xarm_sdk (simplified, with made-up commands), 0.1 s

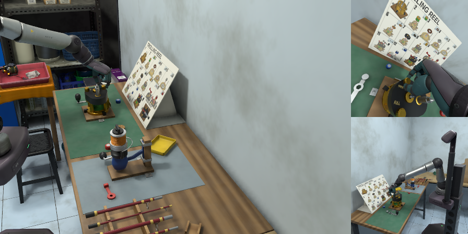R 395 462 126, 0 0 -100, 99 15 0, 6, tips 15 32 125, 16 62 126, 6 44 70, -10 41 63, -21 40 57. Base. Camera 639 -1053 794, 5 88 -48, 100 -5 3
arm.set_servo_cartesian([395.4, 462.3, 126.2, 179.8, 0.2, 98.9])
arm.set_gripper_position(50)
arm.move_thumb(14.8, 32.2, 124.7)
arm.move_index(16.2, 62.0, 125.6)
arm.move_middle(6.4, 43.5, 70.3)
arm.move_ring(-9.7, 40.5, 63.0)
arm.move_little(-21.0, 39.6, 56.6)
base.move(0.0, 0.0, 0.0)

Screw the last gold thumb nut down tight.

arm.set_servo_cartesian([395.2, 462.4, 126.2, 179.8, 0.2, 98.9])
arm.set_gripper_position(59)
arm.move_thumb(17.2, 28.7, 124.7)
arm.move_index(15.3, 65.0, 125.6)
arm.move_middle(6.3, 43.5, 69.9)
arm.move_ring(-9.8, 40.7, 63.1)
arm.move_little(-20.6, 39.6, 56.6)
